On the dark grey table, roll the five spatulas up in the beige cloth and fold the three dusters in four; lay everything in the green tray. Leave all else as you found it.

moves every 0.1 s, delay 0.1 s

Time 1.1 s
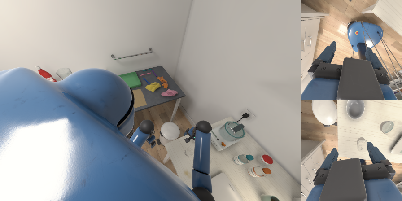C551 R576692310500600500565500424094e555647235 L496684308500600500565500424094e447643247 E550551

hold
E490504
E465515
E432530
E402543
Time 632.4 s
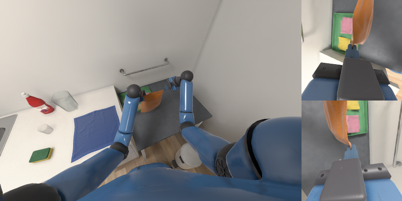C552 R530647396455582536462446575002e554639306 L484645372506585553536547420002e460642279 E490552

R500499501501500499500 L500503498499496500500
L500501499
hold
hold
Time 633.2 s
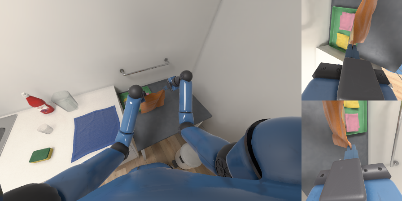C552 R529646396456582537461446574002e553639305 L483647371502586551542546421002e461642279 E490552

hold
hold
hold
hold
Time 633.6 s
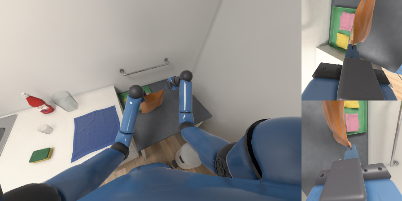C552 R529646396456582537461446574002e553639305 L483647371502586551542546421002e461642279 E490552

hold
hold
hold
hold
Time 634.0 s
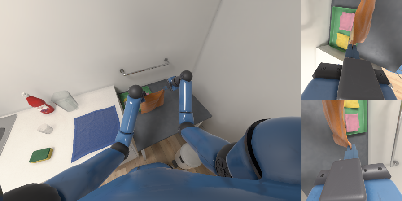C552 R529646396456582537461446574002e553639305 L483647371502586551542546421002e461642279 E490552

hold
hold
hold
hold
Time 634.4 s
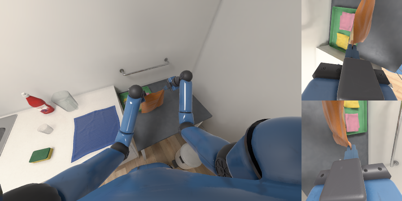C552 R529646396456582537461446574002e553639305 L483647371502586551542546421002e461642279 E490552

hold
hold
hold
hold
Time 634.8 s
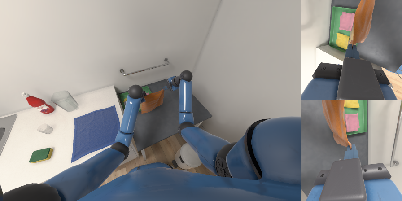C552 R529646396456582537461446574002e553639305 L483647371502586551542546421002e461642279 E490552

hold
hold
hold
R500502499 L500502499
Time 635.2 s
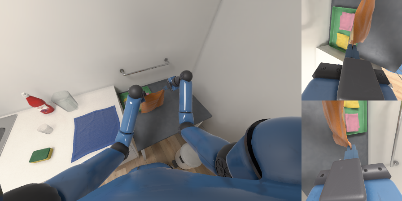C552 R529646396456582537461446574002e553639305 L483647371502586551542546421002e461642279 E490552

R500506499 L500506499499499500500
R500510499499499500500 L500510499498499501500
R501512499498499500500 L500512499498499502500
R501513499498499500500 L500512498
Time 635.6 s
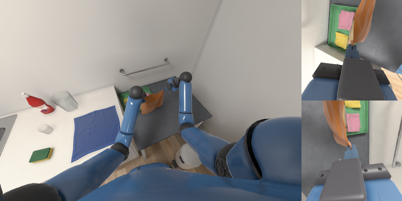C552 R529649396456582536460446574002e553639305 L483650371501587549542545421002e461642279 E490552

R501513499498499500500 L501512498499499501500
R502512497 L501511496499499501500
R503510494499500500500 L502510494499499502500
R504508491499500501500 L504509491499499502500
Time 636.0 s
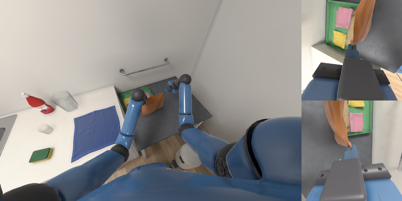C552 R530655395456583533460448576002e554640303 L484655369498588548542544421002e461643277 E490552

R505507490499499501500 L505507490499499501500
R506508490499499500500 L505507490499499501500
R505508490 L505507490499499501500
R505507490499500500500 L505507489
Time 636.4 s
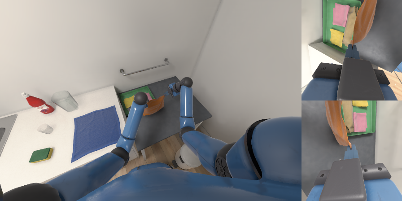C552 R532659391455583532460449576002e554642300 L486659365496588547542544421002e461645274 E490552

R505506489 L505506489499500501500
R505505489 L506506489
R506505490 L506505490
R505505492 L504504492500499500500
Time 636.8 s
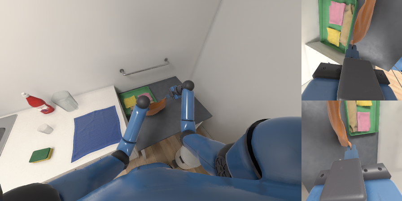C552 R535662386455584531460450577002e555645295 L488662361495589546542544420002e462646270 E490552

R503504494 L503503494
L502502496
R500500499
hold
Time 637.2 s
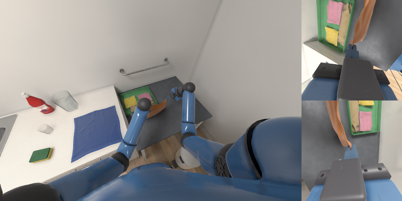C552 R536663384455584531460450577002e555646293 L489663358494589546542544421002e461647268 E490552

hold
hold
hold
hold
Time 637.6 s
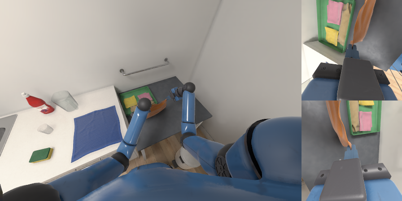C552 R536663384455584531460450577002e555646293 L489663358494589546542544421002e461647268 E490552

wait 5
R502501498 L501501498
R503503495 L502504495499500501500
R504506492 L504506492
R505508490499500499500 L505507490499500500500
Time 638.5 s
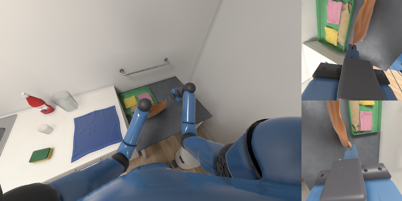C552 R536664383455584531460450577002e556646292 L490664358494589545542544420002e462648267 E490552

R506509489 L506508489
R506508489 L506509489499500500500
R505508489500500499500 L505509490
R506508490 L505509489499499500500
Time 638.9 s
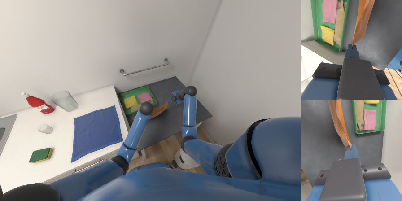C552 R539667378455584530459451577002e556648287 L492667353493589544542543420002e461649264 E490552

R506508490 L505508489
R506509490499500499500 L505508490499500500500
R505508490 L506508490
R505508489 L506508489499500500500
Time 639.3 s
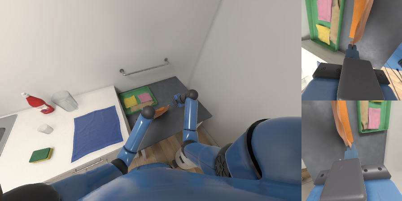C552 R542671374457585530459452577002e556650283 L494671349493590543542542420002e461650260 E490552

R506509489 L505508489
R506509489499500499500 L505508490499500500500
R506508490 L505509490498500499500
R505508490499500499500 L505509490
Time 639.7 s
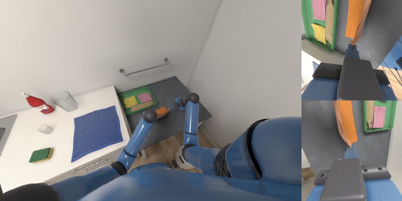C552 R544675369457586529459453578002e556651278 L497675344493590542542541419002e460651257 E490552

R505509490499500499500 L505509490499499500500
R506509490499500499500 L505509489498499500500
R506509489499500499500 L505509489
R505509489499500499500 L505508489
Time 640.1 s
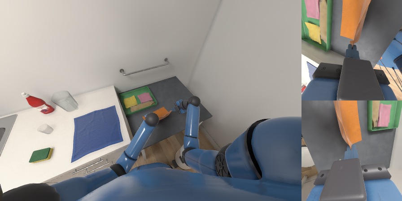C552 R546679365458587528458454579002e556652274 L499679339493591540543539419002e459652255 E490552

R505509490499500499500 L506508489499500499500
R506509490499500499500 L506509490498500499500
R506508490499500499500 L505509490
R505508490499500499500 L505508490499500500500
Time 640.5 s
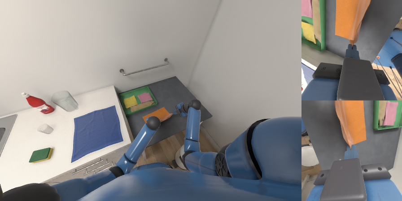C552 R549683360460587527458456579002e555653270 L502683335494592538544537418002e458652252 E490552

R504507492 L504507492499500500500
R503505494 L503505494
hold
hold
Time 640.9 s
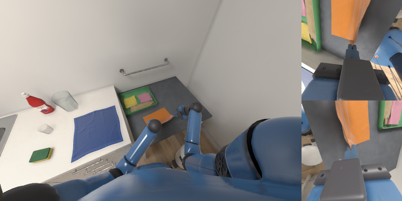C552 R551686357460588526457457580002e555654266 L503686331494593537543536417002e458653250 E490552

L500500500
R500500500
hold
hold
